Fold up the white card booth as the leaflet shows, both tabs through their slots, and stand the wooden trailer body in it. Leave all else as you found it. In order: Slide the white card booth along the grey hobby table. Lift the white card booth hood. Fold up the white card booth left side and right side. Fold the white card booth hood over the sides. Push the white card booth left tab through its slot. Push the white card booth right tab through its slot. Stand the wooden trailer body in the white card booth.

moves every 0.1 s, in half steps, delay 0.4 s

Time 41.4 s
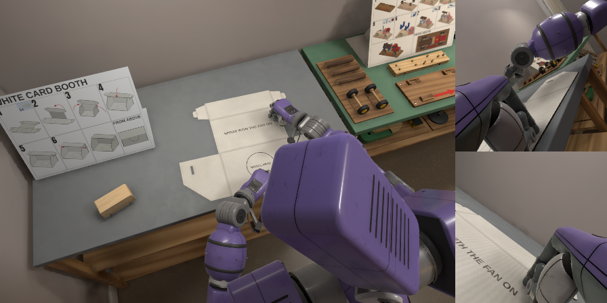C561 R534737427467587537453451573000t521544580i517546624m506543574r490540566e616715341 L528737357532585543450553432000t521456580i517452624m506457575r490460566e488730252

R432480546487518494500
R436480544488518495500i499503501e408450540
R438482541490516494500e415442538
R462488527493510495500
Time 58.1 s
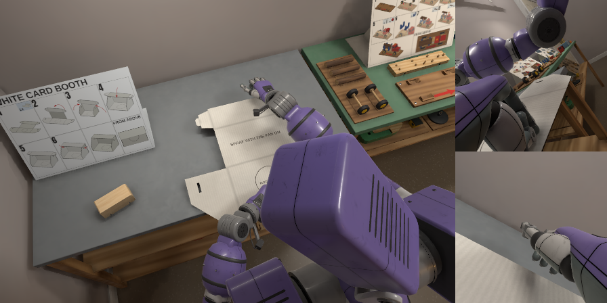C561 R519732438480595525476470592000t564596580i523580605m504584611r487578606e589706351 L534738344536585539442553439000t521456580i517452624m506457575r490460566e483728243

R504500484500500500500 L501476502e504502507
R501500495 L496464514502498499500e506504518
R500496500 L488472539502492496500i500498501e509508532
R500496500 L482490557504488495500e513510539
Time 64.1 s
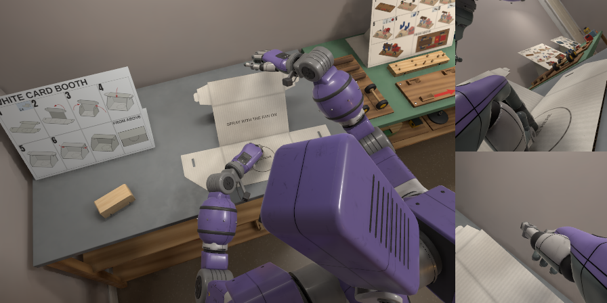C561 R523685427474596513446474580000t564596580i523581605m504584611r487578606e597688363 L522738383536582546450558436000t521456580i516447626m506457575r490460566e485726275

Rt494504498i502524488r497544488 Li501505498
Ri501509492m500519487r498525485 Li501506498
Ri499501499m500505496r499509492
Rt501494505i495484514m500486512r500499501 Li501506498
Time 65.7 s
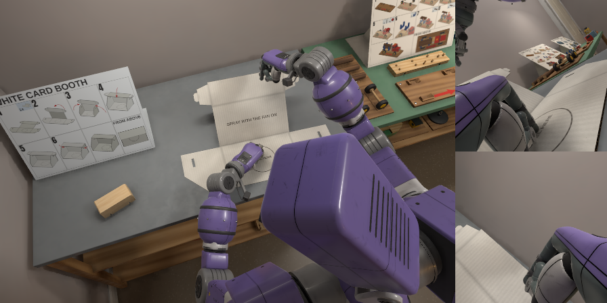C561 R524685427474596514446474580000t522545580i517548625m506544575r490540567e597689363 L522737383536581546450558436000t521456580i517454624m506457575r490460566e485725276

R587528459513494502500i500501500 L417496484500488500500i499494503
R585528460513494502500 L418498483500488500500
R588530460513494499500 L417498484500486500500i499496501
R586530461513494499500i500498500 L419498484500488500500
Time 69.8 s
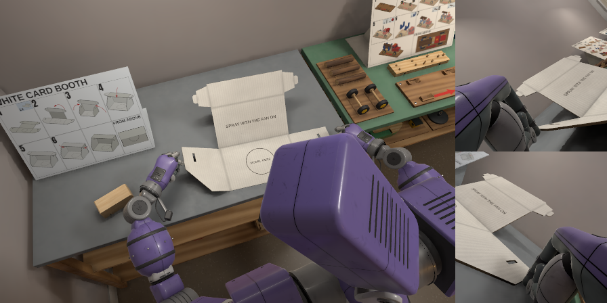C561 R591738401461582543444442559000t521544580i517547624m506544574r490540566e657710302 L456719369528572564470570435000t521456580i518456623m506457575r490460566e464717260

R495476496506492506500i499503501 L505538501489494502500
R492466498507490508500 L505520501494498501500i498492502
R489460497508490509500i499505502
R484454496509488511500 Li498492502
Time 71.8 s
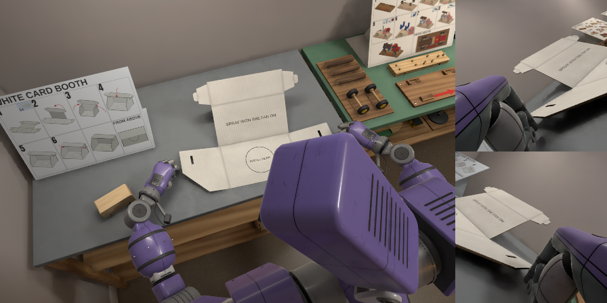C561 R593735403454578543444437553000t521544580i517550625m506544574r490540566e654713301 L449735369522577560473563427000t521456580i517449625m506457575r490460566e465718260

R493504500501500502500 L506504510500502500500
R488504500502498503500 L511504515503504498500
R486502499505496504500 L513502511505506497500
R487494498506492506500 L515494505510510497500
R489474497509486511500 L514472504513514495500
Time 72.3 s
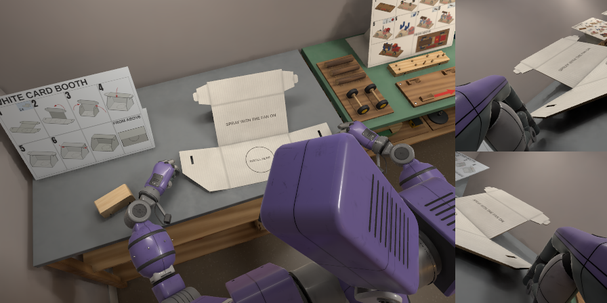C561 R593736403454578544444437553000t521544580i517548625m506544574r490540566e653713301 L450735369522577559473563427000t521456580i517454624m506457575r490460566e466718261

R482452497510480513500 L521452504514520492500
R468436493511474515500i499502501e493500527 L532436507514528492500
R456430491510472513500 L544432512512530493500
R443432489505474509500i499503501 L557432515509524495500i500498501
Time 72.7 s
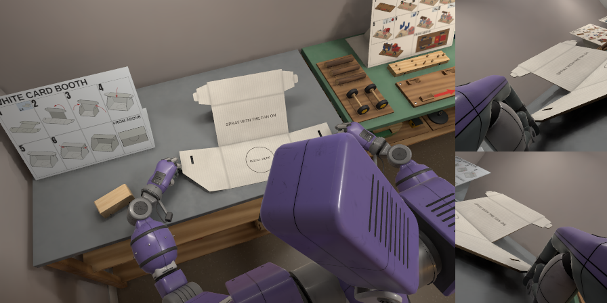C561 R590734403449574544444433549000t521544580i518546624m506544574r490540566e650716302 L452734372527574562471568433000t521456580i518455623m506457575r490460566e467718265

R435440487502482503500 L567440516504518495500i499497501
R429448486501492502500i499504501 L572450516
R424456484 L576458516
R420466482 L582468517i500498501
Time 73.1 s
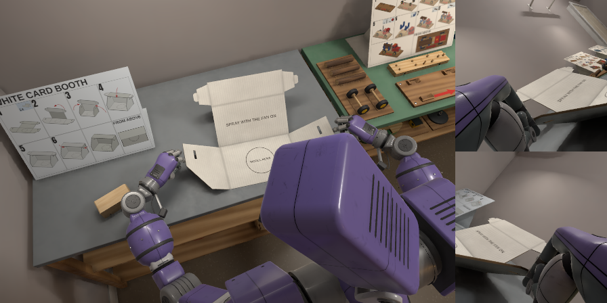C561 R583720401435565539444424533000t521544580i518546624m506544574r490540566e649715308 L459720373542566563463575446000t521456580i518456623m506457575r490460566e465716271

R417478481i499504501e502486531 L584478518i500497501
R415490480i499504501e494492534 L584492518
R427496482 L574498515i500499500
R460498491i499505502 L540500509i499497501
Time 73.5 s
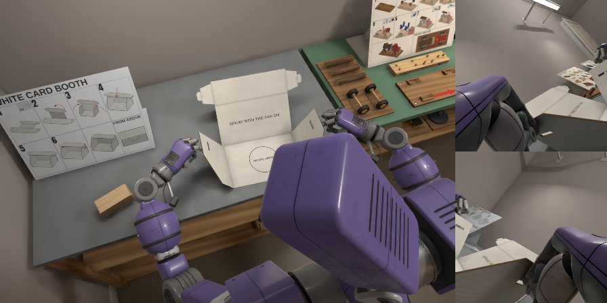C561 R567710398432565535443424530000t521544580i517546624m506544574r490540566e650713315 L476709377546565561461576449000t521456580i517454624m506457575r490460566e468717272

L513500502i499498501
hold
Li500502499
R499502498 L503502501i500501499
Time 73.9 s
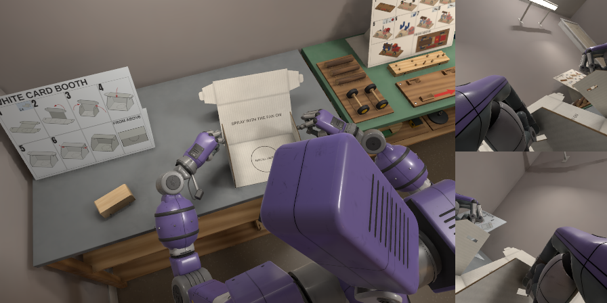C561 R552708394432565535443424530000t521544580i517546624m506544574r490540566e648712320 L491708381546565561461576448000t521456580i518452624m506457575r490460566e472720273

R496504498499500498500 L523504503498500501500i500502499
R493508495 L545506506i499497501
R492510493498500497500 L557508506498500504500
R486514492497500495500 L557512506498500504500i500499500
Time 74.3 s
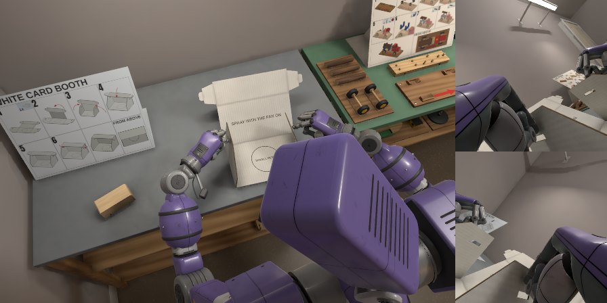C561 R550708394432564535443423530000t521544580i517550625m506544574r490540566e648712320 L492707381546564561461577449000t521456580i517453624m506457575r490460566e472720274

R466530490498500492500 L556522509493500504500
R449548488497500490500 L553534511491500505500
R448558491495500491500i500499500 L546544512492500507500
R458564492494500490500i500498500 L544552512491500508500i501506498
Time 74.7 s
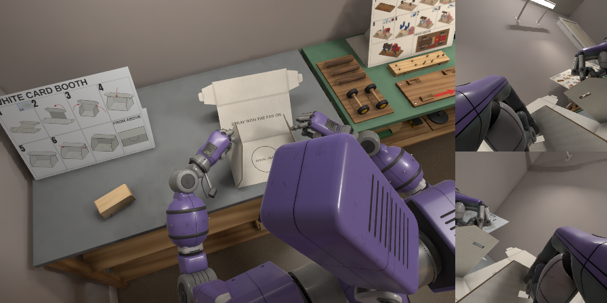C561 R549709393433566534441425531000t521544580i517551626m506544574r490540566e647712320 L502709382545566560460575447000t521456580i517452624m506457575r490460566e476722274

R474564494494500490500 L538558510491500508500i500502499
R486562496495500491500i501496499 L530564508492500507500i501507497
R496560500496500493500i501494498 L521570504494500506500i501504498
R503552501497500495500i501496499 L513568502495500503500
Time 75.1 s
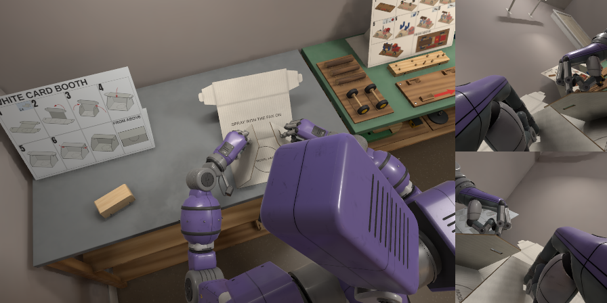C561 R539720390438571532437430533000t521544580i517552626m506544574r490540566e638718320 L512717384542571556457570443000t521456580i517452624m506457575r490460566e480724276

R504532502i500497499 L507544500i501504498
L502526499i501505498
R499514503 Li501505498
Li501507497
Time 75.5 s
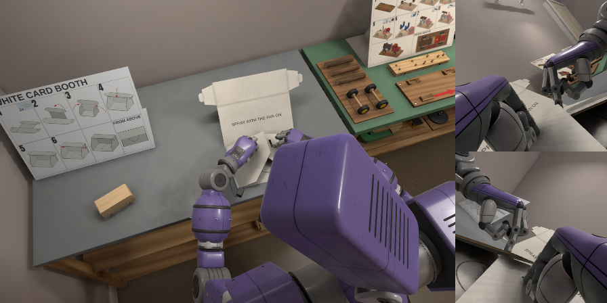C561 R537733390442576530433435535000t521544580i517547624m506544574r490540566e637720320 L518731386539576552454565440000t521456580i518457622m506457575r490460566e484725276

Li501508496
Ri501496499
Li500509496
Li499508496
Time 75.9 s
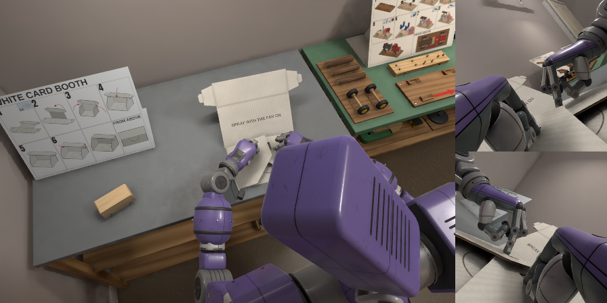C561 R537734390442576530433435535000t521544580i517549625m506544574r490540566e637719320 L518732385539575553455566440000t521456580i519455623m506457575r490460566e484725276

Ri500495498 Li500508496
Li502510496
Ri501494498 Li502509496
R498508504498500497500i501494498 L501518502i502510495
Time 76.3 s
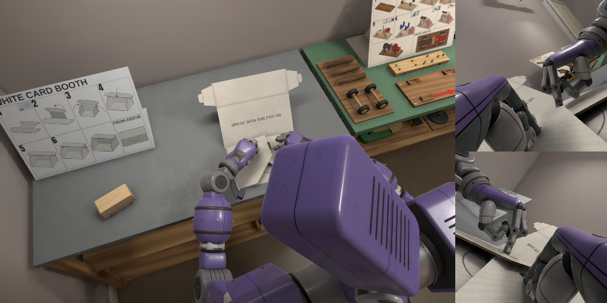C561 R537734390442576530433435535000t521544580i517550625m506544574r490540566e637719320 L519732385539575553454566440000t521456580i518456623m506457575r490460566e484725276

R497486502497502495500 L497486502493496504500i502510495
R494458501496506493500i501494498 L491450501491492505500i502509495
R503434501496510493500 L477420497494492506500i501506497
R515426503496510493500i500501500e480506502 L464416491494492506500
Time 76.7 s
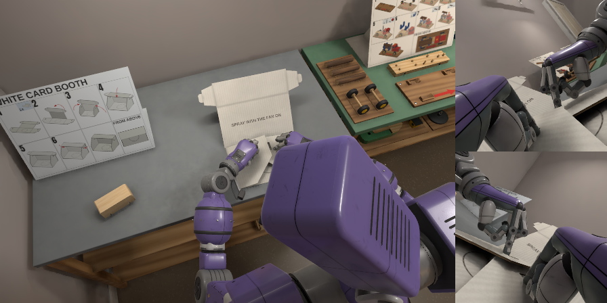C561 R537734390442576530433435535000t521544580i517549625m506544574r490540566e637719320 L518732385539576552454565440000t521456580i518456623m506457575r490460566e484725276

R529426506496510493500i500501500e494496510 L452424489495490503500i499498501
R540432509496510493500 L444438487495490503500i499495503
R558436512497510495500 L434448485493492504500i498493504
R575440517497508495500 L428456484493492504500i498492503
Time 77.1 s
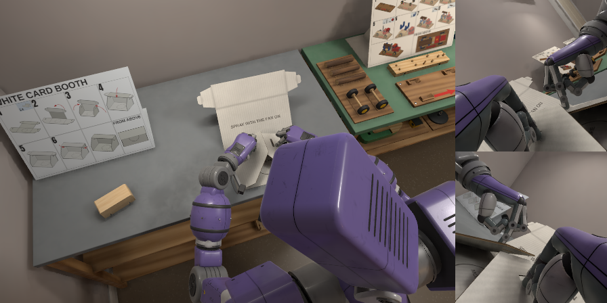C561 R539722390448580531431440541000t521544580i518544623m506544574r490540566e633722320 L514718384533580550456560433000t521456580i519464619m506457575r490460566e479722278

R587454519496508493500 L425468483493492504500i499497501
R588468520496508493500 L427478487495492503500
R558484512 L453490490497494502500i500498501
R522496506499502498500
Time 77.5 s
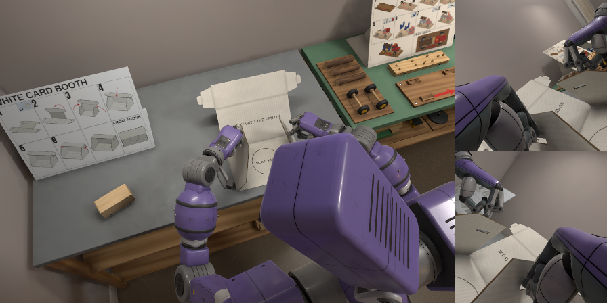C561 R551708393454583532432444547000t521543581i518544623m506544574r490540566e639716323 L500707381528583548459556428000t521456580i518455623m506457575r490460566e470717278

L498500501
Li500499500e506504503
hold
hold
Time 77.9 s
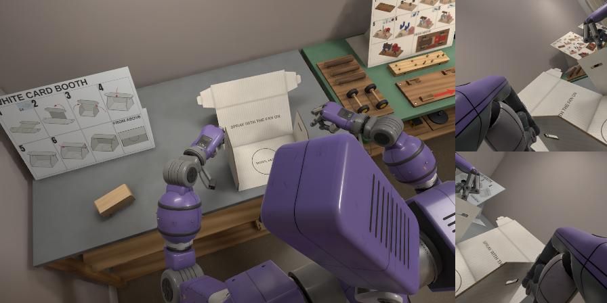C561 R564704396458585532432447551000t521543581i518544623m506544574r490540566e648710323 L489704379524585547461553425000t521456580i518453624m506457575r490460566e465714276

Li499500500
Li500499500
hold
L501502502i500501500
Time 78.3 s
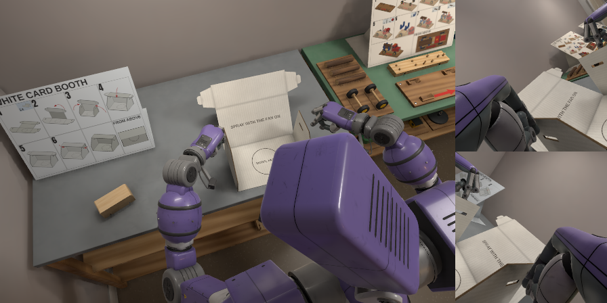C561 R564704396458585532432447551000t521543581i518544623m506544574r490540566e648710323 L489704379524585547461553425000t521456580i517453624m506457575r490460566e466714276

Li500502500
hold
Li500499500
hold
R497476506496498498500e493492525 L502484492498494501500
R491434517493496492500 L505454476492484502500i500498501
R474424536490502487500 L521444476489476504500
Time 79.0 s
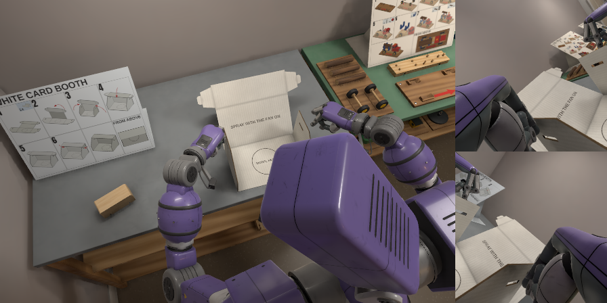C561 R564704396458585532432447551000t521543581i518544623m506544574r490540566e648710323 L489704379524585547461553425000t521456580i517454624m506457575r490460566e466714277

R448452558489514488500 L548460491490472503500
R428480574489522493500 L569480506497474502500
R420492577492524493500 L579492517498476501500
R419496575492526491500 L580506518500476500500
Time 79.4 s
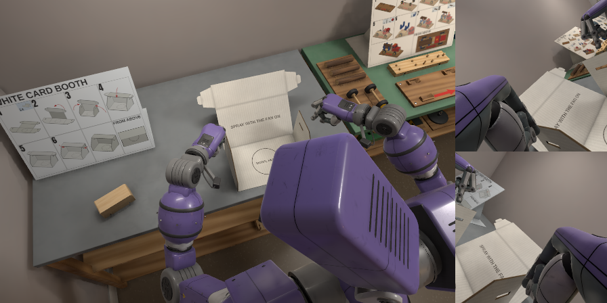C561 R561694400462588528429453553000t521543581i518544623m506544574r490540566e645704335 L491697376518587545468549419000t521456580i518453624m506457575r490460566e465712278

R417498576492526491500 L579522521502476499500
R415500577493526492500 L564542518503480501500
R415500577493526492500 L543562514505486501500e541532479
R415500577493526492500 L523580512507490500500e524532458
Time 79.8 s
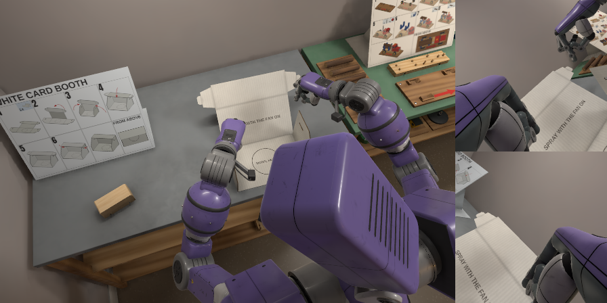C561 R545691416473593526437462568000t521543581i518544623m506544574r490540566e623700353 L507694378508588546484547413000t521456580i518452625m506457575r490460566e475715288

R418502578494524494500 L508586509506492499500
R435512575495518496500 L501586506504494500500
R455526574499510498500 L501588506504496500500
R477544555502504499500 L502586508506496499500
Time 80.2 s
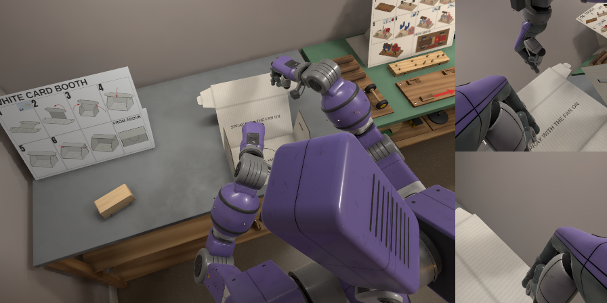C561 R527691432484596524449471581000t521543581i518544623m506544574r490540566e598691362 L517707382503587549495549413000t521456580i518452625m506457575r490460566e485722285

R492560523 L502588508507494500500e514514460
R499552503 L500566504e507508473
R502530499 L500532500e505504488
L500506500
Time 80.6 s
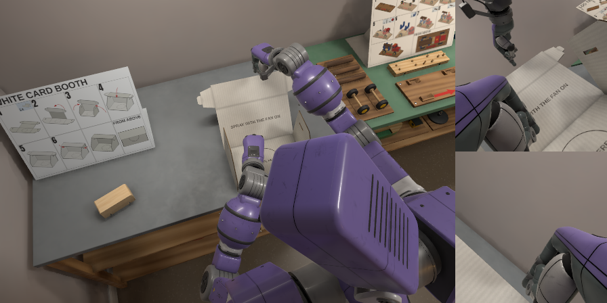C561 R517695447488597522456475586000t521543581i518544623m506544574r490540566e582680364 L517726384501585553498553415000t521456580i518452625m506457575r490460566e490728274

hold
hold
hold
hold
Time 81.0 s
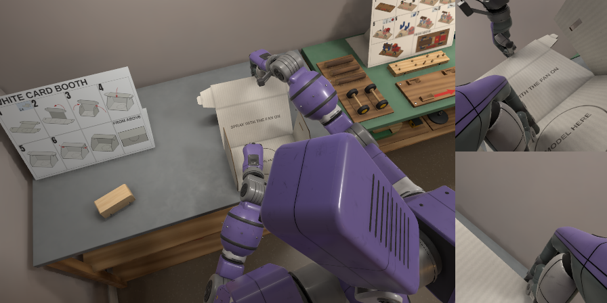C561 R517702447488597523456474586000t521543581i518544623m506544574r490540566e583683363 L517735384500584554500554416000t521456580i518452625m506457575r490460566e491729271

L498498501
hold
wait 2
R500500488 L501520497
R503498473 L500538496
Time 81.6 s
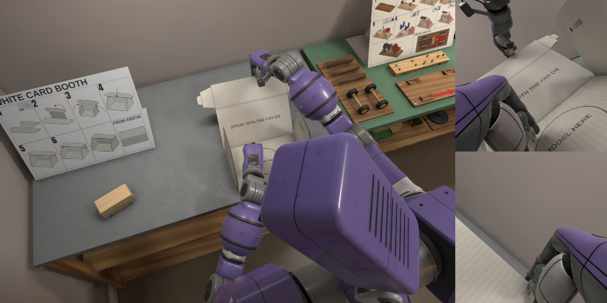C561 R517702447488597523456474586000t521543581i518544623m506544574r490540566e583684363 L517734385500584554500554416000t521456580i518452625m506457575r490460566e491729271

R506478455500492500500 L501530497
R508456442500482500500 L499518498
R509450432500478500500i499503501
R508452426500478500500 Li500502499
R509460423501478502500i499504501
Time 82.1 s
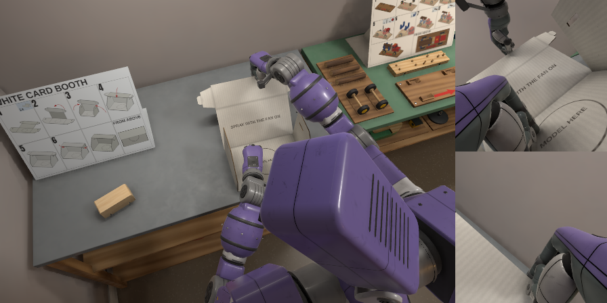C561 R518701443488597523455474586000t521543581i518544623m506544574r490540566e586687362 L517737384500583555500555417000t521456580i518451625m506457575r490460566e492729269

R510466422501478502500i499504501 Li500503499
R510474418501478502500i499505502 Li499501500
R509480416501478502500
R510486413502476503500i499505502 Li500502499
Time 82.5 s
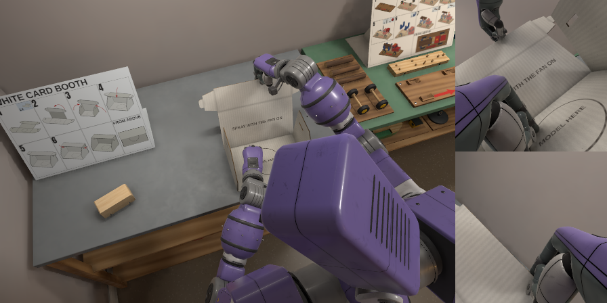C561 R520691428484596523443472577000t521543580i518545624m506544574r490540566e594691362 L517738384500583555500555417000t521456580i517451625m506457575r490460566e492729269

R512494417502476503500 Li500503499
R513502427501476506500
R515510438502476508500i500501500 Li500502499
R513520446504476507500i500497499 Li500504498
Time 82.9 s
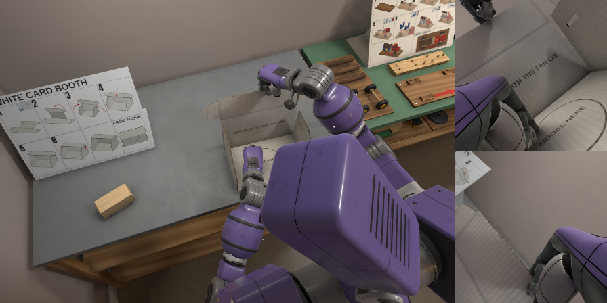C561 R522685410479595522432469566000t521544580i517549625m506544574r490540566e602696359 L517737384500583555500555417000t521456580i517450625m506457575r490460566e492729269

R511530452504476507500i501493498 Li500505498
R510540457502476508500i502490497
R508550463502476508500i502490497
R507558473503476510500i502490497 Li501505498
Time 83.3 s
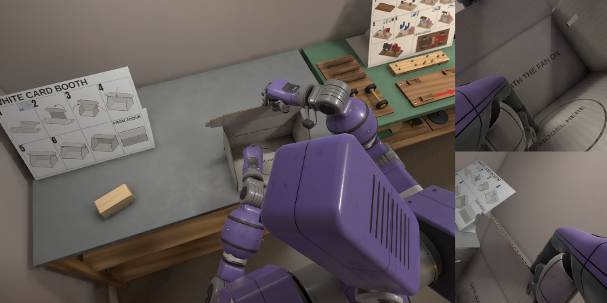C561 R525685395470593521423463553000t521544580i516557627m506544574r490540566e610702354 L517737384500583556500556417000t521456580i517450625m506457575r490460566e492729269

R506556483503478510500i501492498 Li501506498
R502546492501486506500i501492498
R499534498
R498522501i501492498
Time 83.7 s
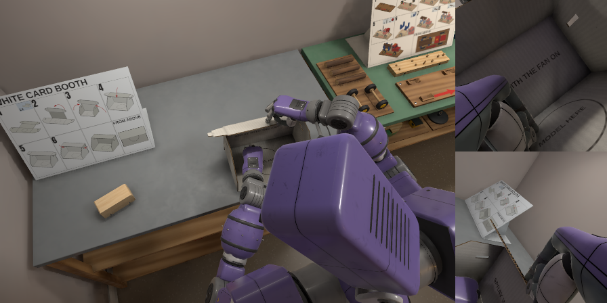C561 R527692387462591519418458540000t521544580i516554626m506544574r490540566e617708348 L517737384500583556500556417000t521456580i517450625m506457575r490460566e492729269

Li501507498
Ri501491497
Li501507497
L498514501
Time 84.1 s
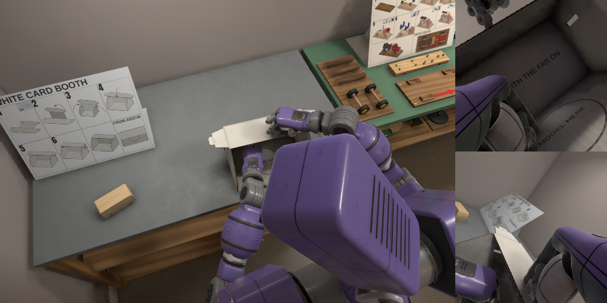C561 R528700384455588517418452530000t521544580i517552626m506544574r490540566e623712342 L517737384500583556500556417000t521456580i517450625m506457575r490460566e492729269

Ri502490497 L498498501i501505498
L499478494
Ri502489496 L500460461496506500500i500504499
L500448428493512500500i499497501
